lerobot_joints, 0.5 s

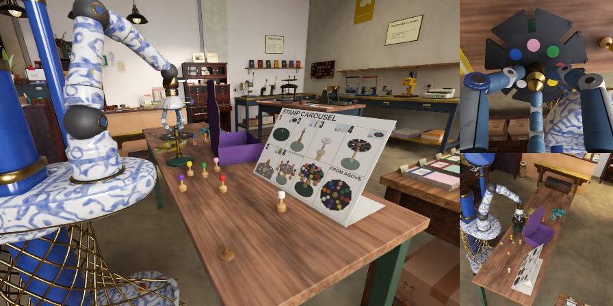R joints -77 15 -30 113 9 54 151, 310 307 996, 0 0 -100, -33 -94 0, 33, tips 0 -25 146, 20 12 146, -22 12 146. Torso joints 532. Base. Camera 350 -720 1191, 20 93 -32, 98 -22 -4
{"j1.pos": -77.5, "j2.pos": 15.4, "j3.pos": -30.5, "j4.pos": 113.0, "j5.pos": 9.4, "j6.pos": 53.9, "j7.pos": 151.4, "grip.pos": 23, "thumb_x.pos": 0.0, "thumb_y.pos": -25.3, "thumb_z.pos": 146.0, "index_x.pos": 20.3, "index_y.pos": 12.1, "index_z.pos": 145.9, "middle_x.pos": -21.6, "middle_y.pos": 12.1, "middle_z.pos": 145.6, "t1.pos": 532.1, "forward.pos": 0.0, "left.pos": 0.0, "turn_left.pos": 0.0}

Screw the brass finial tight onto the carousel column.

{"j1.pos": -68.8, "j2.pos": 15.1, "j3.pos": -20.8, "j4.pos": 113.4, "j5.pos": 7.0, "j6.pos": 52.7, "j7.pos": 102.4, "grip.pos": 28, "thumb_x.pos": 0.0, "thumb_y.pos": -28.2, "thumb_z.pos": 147.0, "index_x.pos": 24.3, "index_y.pos": 13.8, "index_z.pos": 147.0, "middle_x.pos": -23.6, "middle_y.pos": 14.1, "middle_z.pos": 146.6, "t1.pos": 532.2, "forward.pos": -0.1, "left.pos": -0.1, "turn_left.pos": 0.0}
